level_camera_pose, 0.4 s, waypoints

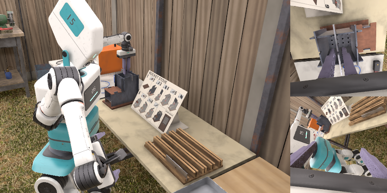R -114 604 788, 7 42 91, 39 83 -41, 128. L -122 735 1913, 0 100 0, -82 0 -57, 20. Base. Camera 951, 1 44 90, 100 -2 0
R471651447507542591539583459128 L470684728500600500418500443020 B500500500

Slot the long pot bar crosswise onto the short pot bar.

R471651447507542590537583458128 L471674725500600500418500443030
